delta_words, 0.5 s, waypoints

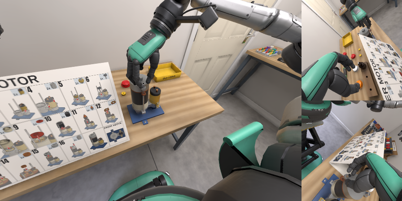R -11 201 260, 0 100 0, -84 0 -54, 16, tips 15 31 125, 24 62 125, 6 62 126, -10 40 66, -22 39 59. L -365 84 235, -1 100 1, -83 0 -55, 41, tips 15 -19 124, 24 -75 126, 6 -75 126, -10 -40 66, -21 -39 59. Base. Camera 422, 4 75 67, 100 -5 0

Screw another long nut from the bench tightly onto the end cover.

R left 2 down 2 ccw 66 open 1t500499500i500501500m500500499r500500500l500500500 L up 1 tipaway 0 open 1t500500500i500500500m500500500r500500500l499500500 B501501500
